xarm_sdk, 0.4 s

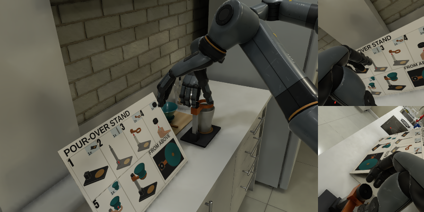R 588 -139 1015, 2 -1 -100, 25 97 0, 43, tips 17 17 124, 26 76 125, 6 77 125, -15 76 121. L 574 193 1182, 0 0 -100, -100 0 0, 96, tips 17 13 122, 29 -106 123, 6 -107 125, -18 -107 121. Base. Camera 491 783 1466, 23 -86 -45, -97 -23 -5
right.set_servo_cartesian([588.3, -138.7, 1014.7, -179.9, 1.1, 165.8])
right.set_gripper_position(384)
right.move_thumb(17.1, 16.7, 123.6)
right.move_index(26.2, 76.5, 124.8)
right.move_middle(5.6, 76.6, 124.9)
right.move_ring(-15.2, 76.4, 121.3)
left.set_servo_cartesian([574.2, 192.8, 1182.0, 179.9, 0.0, -90.0])
left.set_gripper_position(850)
left.move_thumb(16.9, 12.7, 122.0)
left.move_index(29.1, -106.0, 123.5)
left.move_middle(5.6, -106.9, 124.6)
left.move_ring(-18.0, -107.0, 121.0)
base.move(0.0, 0.0, 0.0)

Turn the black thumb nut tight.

right.set_servo_cartesian([587.0, -136.2, 1013.3, -179.4, 0.8, 215.2])
right.set_gripper_position(381)
right.move_thumb(16.7, 17.0, 123.6)
right.move_index(26.5, 75.7, 124.8)
right.move_middle(5.6, 76.6, 125.0)
right.move_ring(-15.1, 76.9, 121.2)
left.set_servo_cartesian([574.3, 194.1, 1181.8, 179.9, 0.0, -89.9])
base.move(-0.1, 0.0, 0.0)
